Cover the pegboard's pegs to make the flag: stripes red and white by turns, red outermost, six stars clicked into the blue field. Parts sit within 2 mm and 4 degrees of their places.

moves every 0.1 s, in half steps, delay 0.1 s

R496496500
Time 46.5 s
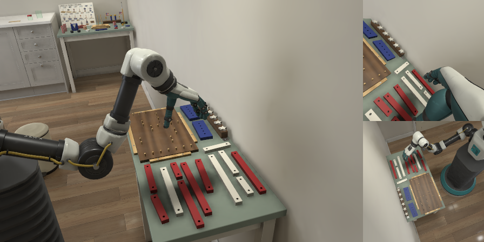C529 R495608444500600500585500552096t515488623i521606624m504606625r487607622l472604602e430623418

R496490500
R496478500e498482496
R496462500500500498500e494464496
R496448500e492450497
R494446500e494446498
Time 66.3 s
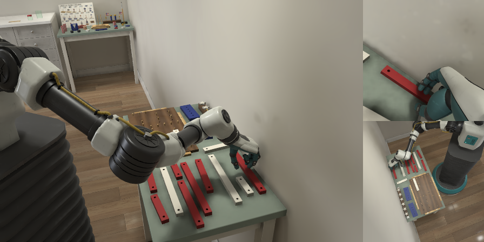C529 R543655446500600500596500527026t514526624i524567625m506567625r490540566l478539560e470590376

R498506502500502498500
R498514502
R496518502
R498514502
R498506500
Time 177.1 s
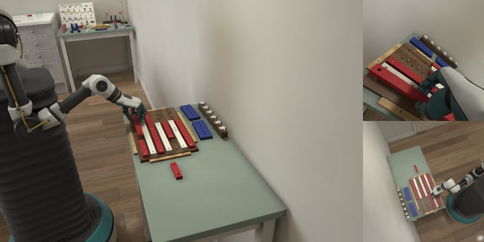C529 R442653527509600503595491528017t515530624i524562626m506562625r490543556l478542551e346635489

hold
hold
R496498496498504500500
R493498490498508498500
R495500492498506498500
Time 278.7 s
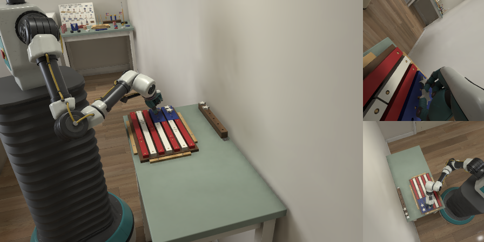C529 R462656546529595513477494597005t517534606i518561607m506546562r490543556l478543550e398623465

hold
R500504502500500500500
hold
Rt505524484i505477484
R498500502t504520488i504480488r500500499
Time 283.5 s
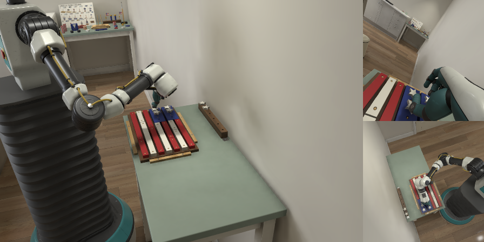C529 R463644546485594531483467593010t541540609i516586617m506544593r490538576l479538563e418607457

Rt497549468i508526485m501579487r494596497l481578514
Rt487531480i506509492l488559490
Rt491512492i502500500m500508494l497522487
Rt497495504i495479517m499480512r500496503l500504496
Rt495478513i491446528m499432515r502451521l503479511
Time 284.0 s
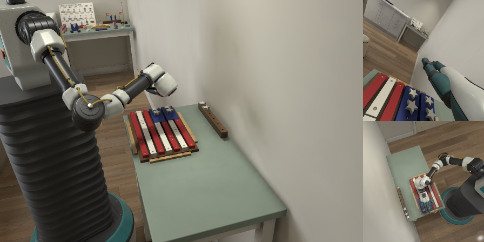C529 R463644546484594531483467593025t558603574i526640600m505647608r482643599l460617592e418607457

Rt485464513i493419521m501404482r506408502l510443508
Rt472455504i497432508m502422455r507409464l516426479
Rt471461497m502463457r505446451l513445459
Rt480475494i500487498r502485466l510478462
Rt491490495m501498493
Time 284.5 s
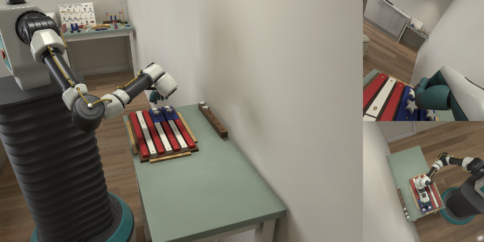C529 R463644546485594531483467593000t538563587i517558627m505546589r489545591l471547589e418607457

Rt497497498m500500495r500500494l501500495
R500508500t498498499i500496499m500500496r500500495l500500498
R502526498t498498499
R502534498
R500528498
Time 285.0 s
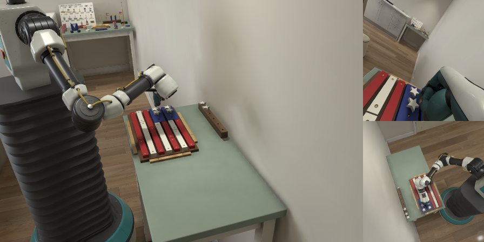C529 R464647545485594531483467593000t522545581i517549625m506544575r490540566l478539560e418608458

R498522500i500499500
R498520500t499500500
R498518502
R500522500
R500528498
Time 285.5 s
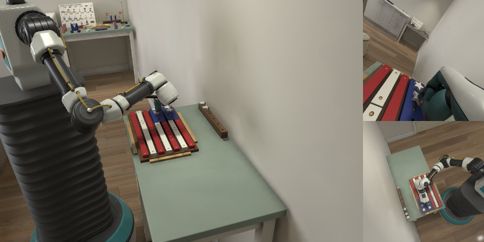C529 R464652545485594531483466593000t521544580i517548625m506544575r490540566l478539560e416612460

R500536496
R500530500
Ri500501500
R498530498i500499500
hold
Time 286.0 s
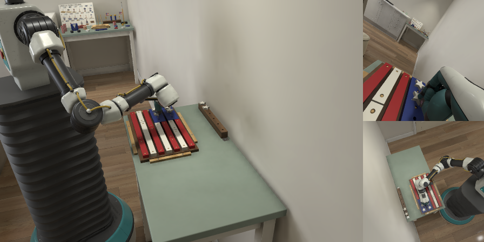C529 R464654545485593532483465592000t521544580i517549625m506544575r490540566l478539560e415613462

hold
R498500498i500500501
R500472502
R515462511i500497499
R531468514
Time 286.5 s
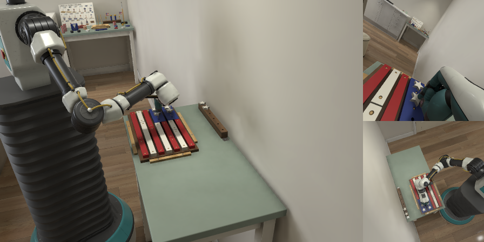C529 R465651545484594531483467593000t521544580i517548625m506544575r490540566l478539560e416611460

R545484515i500501500
R552494518i500501500
R547500516
R535502511
R518508505i500502501
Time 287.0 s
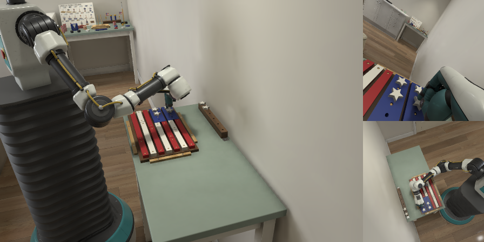C529 R477649549484594531483467593000t521544580i518546624m506544575r490540566l478539560e423613471

R504514502
R498516500
R496516500
R498518500
R498526498i499500500
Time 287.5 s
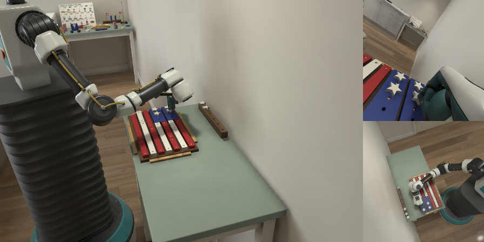C529 R478652550485594531483466593000t521544581i518548625m506544575r490540566l478539560e423615475

R498534498
R498540498
R500532500
hold
hold
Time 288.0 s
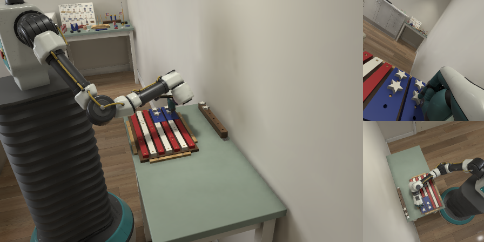C529 R479654549485593532482465592000t521544581i517550625m506544575r490540566l478539560e423615476

Ri500497499
Ri500496499
R496530498i501495498
R496524498i501494498
R496498500i501493498
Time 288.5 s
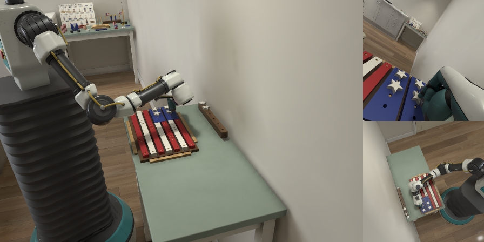C529 R479654550485593533483465592000t521544581i517551625m506544575r490540566l478539560e423615477

R496470498
R496458500
R496462502i500501500
R494468502i500502501
R496472502
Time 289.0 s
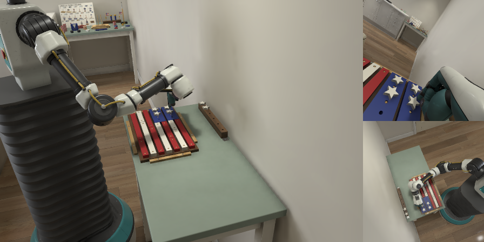C529 R479648549484594531483467593000t521544580i518545624m506544575r490540566l478539560e424613474

R498484502
Ri499502501
R498496500
hold
hold
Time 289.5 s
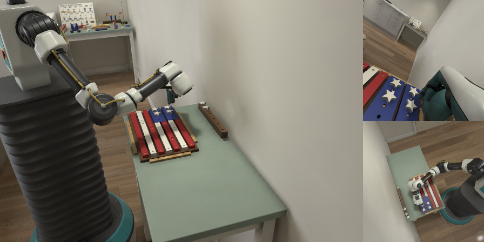C529 R478645549484594531483467593000t521544581i517548624m506544575r490540566l478539560e425612473

Rt500500508i499509503
Rt498492529i497527505
Rt496468542i498545502
Rt495450534i499547497l501500500
Rt497456517i501533495
Rt498471502
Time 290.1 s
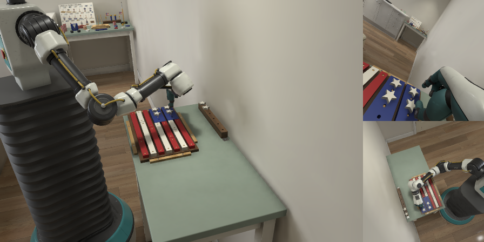C529 R478645549484594531483467593033t517518622i515589628m506544575r490540566l478539560e425612472

Rt499487498i500505498
hold
R500498502500500498500t500507501i500495502
R506498502500500494500t500512501i500484500
R514496503497502490500t500513501i500483497
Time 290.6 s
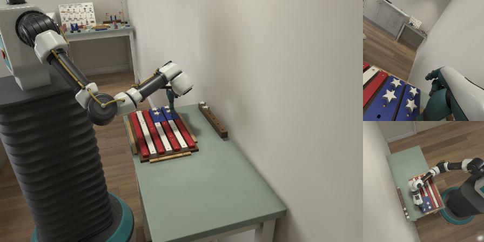C529 R478645549485594531483467593069t515490624i515604624m506544575r490540566l478539560e425612473

R520496504497502486500t500510497i500488495
R525496506497502484500t500509491i501488483
R527496508495504484500t501512483i501489486
R531498508495504482500t501510485i501490489
R531496508495504482500t501511490i501490497
